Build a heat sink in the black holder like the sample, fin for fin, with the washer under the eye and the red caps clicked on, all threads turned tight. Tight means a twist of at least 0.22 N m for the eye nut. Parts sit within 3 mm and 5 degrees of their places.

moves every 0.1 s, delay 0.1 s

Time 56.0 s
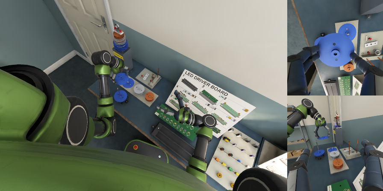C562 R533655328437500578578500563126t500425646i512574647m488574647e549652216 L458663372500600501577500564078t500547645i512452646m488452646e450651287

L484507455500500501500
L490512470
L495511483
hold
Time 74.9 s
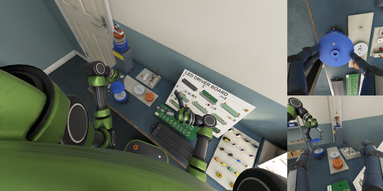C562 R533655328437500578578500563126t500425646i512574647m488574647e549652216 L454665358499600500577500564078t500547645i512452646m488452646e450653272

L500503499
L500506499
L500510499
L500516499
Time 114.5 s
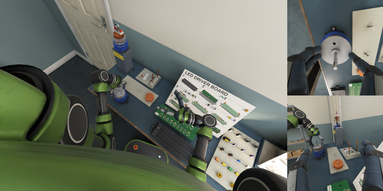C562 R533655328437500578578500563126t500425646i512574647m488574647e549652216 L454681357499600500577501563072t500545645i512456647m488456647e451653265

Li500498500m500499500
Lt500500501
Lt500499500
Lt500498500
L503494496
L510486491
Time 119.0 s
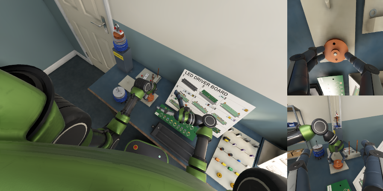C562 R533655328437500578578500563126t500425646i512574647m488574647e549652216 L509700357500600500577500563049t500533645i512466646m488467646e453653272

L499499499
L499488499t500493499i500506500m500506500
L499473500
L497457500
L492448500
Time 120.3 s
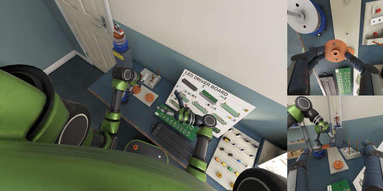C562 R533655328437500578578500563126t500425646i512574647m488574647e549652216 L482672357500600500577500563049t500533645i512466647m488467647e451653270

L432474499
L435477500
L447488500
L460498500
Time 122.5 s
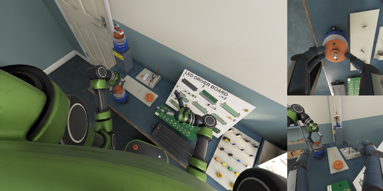C562 R533655328437500578578500563126t500425646i512574647m488574647e549652216 L454673358500600500577500563049t500533645i512466647m488467647e450653269

L500514499
L500518499
L500516499
hold
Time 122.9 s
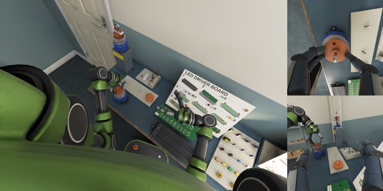C562 R533655328437500578578500563126t500425646i512574647m488574647e549652216 L454677358500600500577500563049t500533645i512466647m488467647e451653267

hold
L500501499
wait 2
Lt500494499i500505499m500505499
Lt500499499i500501499m500501499
Lt500504500i500497499m500496499
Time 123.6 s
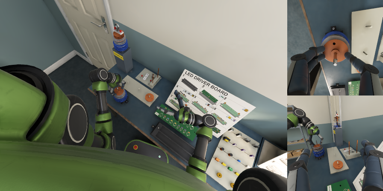C562 R533655328437500578578500563126t500425646i512574647m488574647e549652216 L454679358500600500577500563049t500533645i512466647m488467647e451653267

Lt500506501i500496500m500495500
Lt500507501i500495500m500494500
Lt500506500m500497500
Lt500504500i500499500m500499500
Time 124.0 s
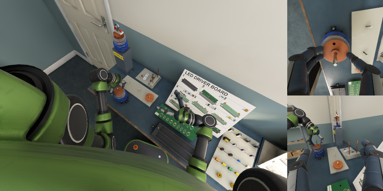C562 R533655328437500578578500563126t500425646i512574647m488574647e549652216 L454679358500600500577500563059t500539646i512462646m488462646e451653266

Lt500501500
Lt500499500
Lt500498500
L503494496
L510486491
L523482485
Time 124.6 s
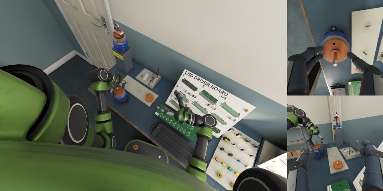C562 R533655328437500578578500563126t500425646i512574647m488574647e549652216 L454679358500600500577500563061t500540645i512462646m488462646e451653266

L540484480
L554494483
L562507490
L565518499
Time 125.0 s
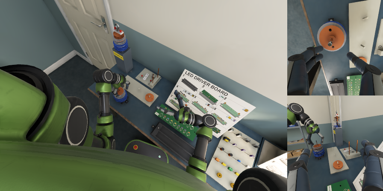C562 R533655328437500578578500563126t500425646i512574647m488574647e549652216 L463675353499600500577501563060t500539646i512462646m488462646e451653263

L566525504
L566528507
L567529507
L566529507
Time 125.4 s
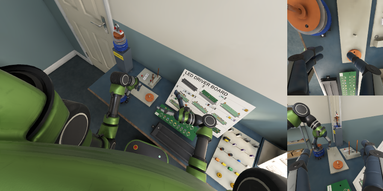C562 R533655328437500578578500563126t500425646i512574647m488574647e549652216 L483681354499600499577501563060t500539646i512462646m488462646e450653264

L564530507
L555529506
L541529505
L526524503
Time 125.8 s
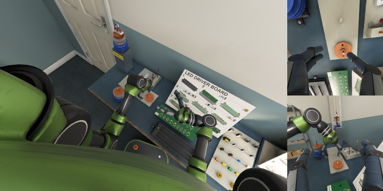C562 R533655328437500578578500563126t500425646i512574647m488574647e549652216 L503690356499600499577501563060t500539646i512462646m488462646e452653270

L513516501
hold
hold
hold
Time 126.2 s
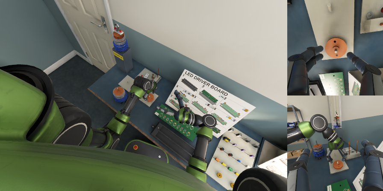C562 R533655328437500578578500563126t500425646i512574647m488574647e549652216 L509696357499600500577501563060t500539646i512462646m488462646e453653272

hold
hold
L500507499500499500500
L500514499
L500518499
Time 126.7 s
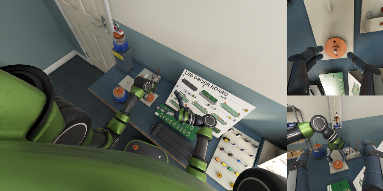C562 R533655328437500578578500563126t500425646i512574647m488574647e549652216 L509697357500600500577500564060t500539646i512462646m488462646e453653272

L500517499
hold
L500506499
hold
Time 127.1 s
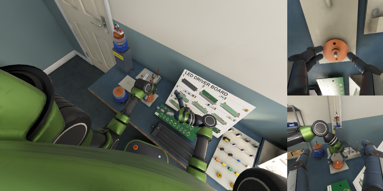C562 R533655328437500578578500563126t500425646i512574647m488574647e549652216 L509702357499600500577501564060t500539646i512462646m488462646e453653271

hold
hold
Lt500492500m500508500
Lt500488500m500512500
Lt500499500i500502500m500501500
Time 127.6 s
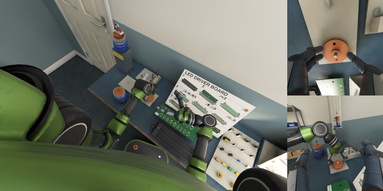C562 R533655328437500578578500563126t500425646i512574647m488574647e549652216 L509702357500600500577500564059t500538646i512462646m488463647e453653271

Lt500499499i500504500m500502499
Lt500499499i500505500
Lt500494499i500509499m500506499
Lt500493499m500507499
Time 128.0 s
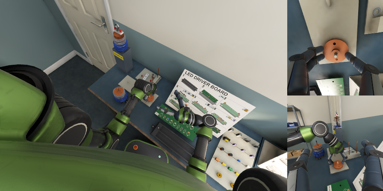C562 R533655328437500578578500563126t500425646i512574647m488574647e549652216 L509702357500600500577500564052t500534645i512464646m488466646e453653272

Lt500492499i500508499m500507500
hold
hold
L499487499
L499472499
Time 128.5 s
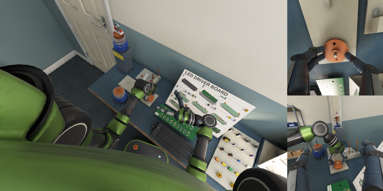C562 R533655328437500578578500563126t500425646i512574647m488574647e549652216 L509702357500600500577500564049t500533645i512467646m488467646e453653272

L499455500
L496445500
L481446500
L464452499
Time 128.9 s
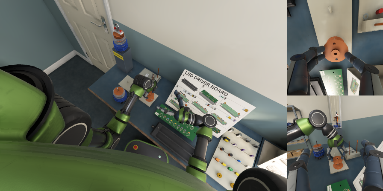C562 R533655328437500578578500563126t500425646i512574647m488574647e549652216 L509690357500600500577500564049t500533645i512467646m488467647e454653272

L447460499500500500500
L437466499
L431469499
L430471499
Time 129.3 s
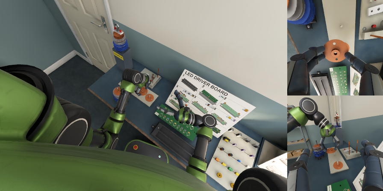C562 R533655328437500578578500563126t500425646i512574647m488574647e549652216 L494677357500600500577500564049t500533645i512467646m488467647e452653271

L429472499
L429473500
L430473500
L433476500
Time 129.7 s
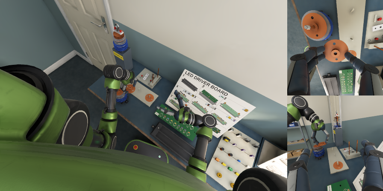C562 R533655328437500578578500563126t500425646i512574647m488574647e549652216 L472669357501600500577499564049t500533645i512467646m488467647e451653269

L444486500
L458497499
L474503499
hold
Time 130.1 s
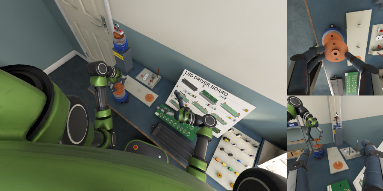C562 R533655328437500578578500563126t500425646i512574647m488574647e549652216 L456665357500600500577499564049t500533645i512467646m488467647e450653272

hold
hold
hold
L500501500
L499503501499500499500
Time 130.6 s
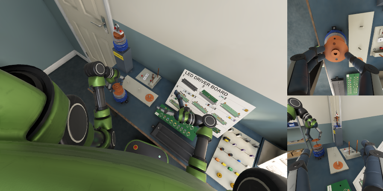C562 R533655328437500578578500563126t500425646i512574647m488574647e549652216 L454666357500600500577500564049t500533645i512467646m488467647e450653272

L499506501
L499509500
L500516499
L500521499
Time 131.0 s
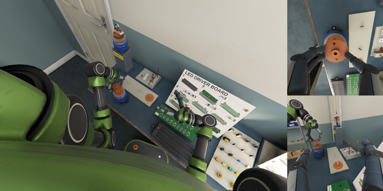C562 R533655328437500578578500563126t500425646i512574647m488574647e549652216 L453668358501600499577500564049t500533645i512467646m488467647e450653272

L500518499
L500512499
hold
hold
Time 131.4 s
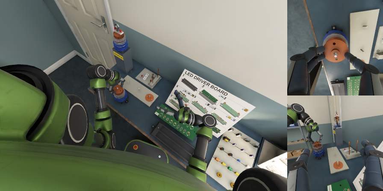C562 R533655328437500578578500563126t500425646i512574647m488574647e549652217 L453673358501600499577500564049t500533645i512466646m488467647e450653270

hold
hold
L500498498
hold
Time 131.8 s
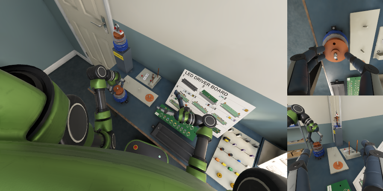C562 R533655328437500578578500563126t500425646i512574647m488574647e549652216 L453673358501600499577500564049t500533645i512466646m488467647e450653269

L500501499
L500506499
L500509499
L500510499
L500507499
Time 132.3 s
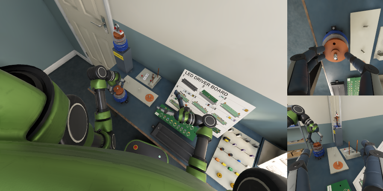C562 R533655328437500578578500563126t500425646i512574647m488574647e549652216 L454675357501600499577500564049t500533645i512466646m488467647e451653268

L500504499500500500500
hold
hold
hold
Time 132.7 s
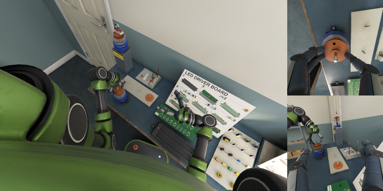C562 R533655328437500578578500563126t500425646i512574647m488574647e549652216 L454677358501600499577500564049t500533645i512466646m488467647e451653268

Lt500493499
Lt500496499i500504499m500503499
Lt500502500i500499500m500498500
Lt500506501i500496501m500495500
Lt500507501i500495501m500494500
Lt500506500i500495500
